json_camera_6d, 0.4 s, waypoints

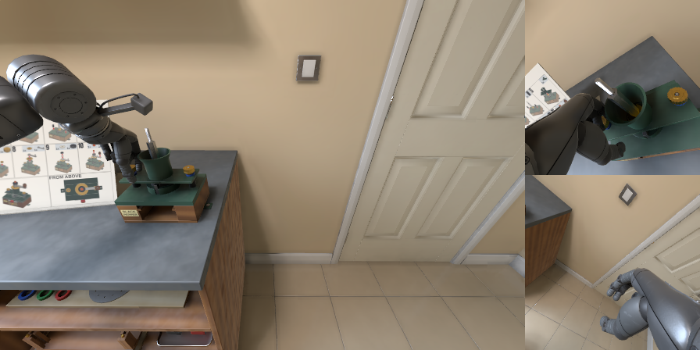R 320 -44 191, 0 86 52, -1 -52 86, 36, tips 15 21 124, 23 72 125, 6 72 126, -10 40 66, -21 39 60. L -308 -8 464, 0 86 52, 25 50 -83, 24, tips 15 -20 124, 15 -74 125, 6 -44 74, -10 -40 66, -21 -39 60. Base. Head 0 17. Camera 366, 0 -85 -52
{"right": {"position": [0.320, -0.044, 0.191], "rotation": [-1.000, 0.006, -0.005, -0.007, -0.518, 0.855], "gripper": 0.036, "thumb": [0.015, 0.021, 0.124], "index": [0.023, 0.072, 0.125], "middle": [0.006, 0.072, 0.126], "ring": [-0.010, 0.040, 0.066], "little": [-0.021, 0.039, 0.060]}, "left": {"position": [-0.308, -0.008, 0.464], "rotation": [0.968, -0.128, 0.218, 0.253, 0.501, -0.828], "gripper": 0.024, "thumb": [0.015, -0.020, 0.124], "index": [0.015, -0.074, 0.125], "middle": [0.006, -0.044, 0.074], "ring": [-0.010, -0.040, 0.066], "little": [-0.021, -0.039, 0.060]}, "base": [0.000, 0.000, 0.000], "head": [-0.001, 0.297]}

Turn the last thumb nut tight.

{"right": {"position": [0.320, -0.044, 0.190], "rotation": [-1.000, 0.007, -0.004, -0.007, -0.518, 0.856], "gripper": 0.035, "thumb": [0.015, 0.022, 0.124], "index": [0.023, 0.072, 0.125], "middle": [0.006, 0.072, 0.126], "ring": [-0.010, 0.041, 0.065], "little": [-0.021, 0.039, 0.060]}, "left": {"position": [-0.352, -0.007, 0.461], "rotation": [0.968, -0.130, 0.217, 0.253, 0.500, -0.828], "gripper": 0.023, "thumb": [0.015, -0.020, 0.124], "index": [0.014, -0.074, 0.126], "middle": [0.006, -0.044, 0.074], "ring": [-0.010, -0.040, 0.066], "little": [-0.021, -0.039, 0.060]}, "base": [0.000, 0.000, -0.001], "head": [0.000, 0.299]}
